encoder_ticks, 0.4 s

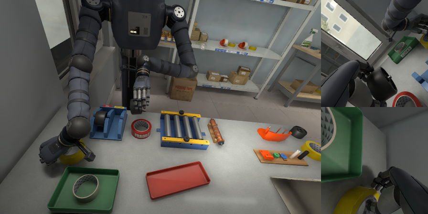R joints 51 14 -31 31 -5 -90 58, 590 -402 37, -51 -11 -85, 44 -89 -15, 30, tips 15 24 124, 21 69 125, 4 69 125, -12 68 122, -28 70 109. L joints 41 15 -77 114 -12 -84 57, 483 -58 182, 43 4 -90, -85 37 -39, 68, tips 16 -6 125, 22 -90 125, 4 -87 125, -12 -82 122, -27 -81 111. Torso joints 715. Base. Camera 1033 -193 628, -72 32 -62, 30 94 14
2633,2212,1697,2403,1994,1021,2709,30,15,24,124,21,69,125,4,69,125,-12,68,122,-28,70,109,2519,2215,1169,3341,1906,1089,2699,68,16,-6,125,22,-90,125,4,-87,125,-12,-82,122,-27,-81,111,715,0,0,2048

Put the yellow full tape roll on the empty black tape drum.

2633,2212,1697,2404,1994,1021,2709,20,15,28,125,21,63,125,4,61,125,-12,59,122,-28,63,109,2519,2215,1169,3341,1907,1089,2699,53,18,-27,124,20,-75,125,4,-81,125,-12,-82,122,-28,-85,109,715,0,0,2048
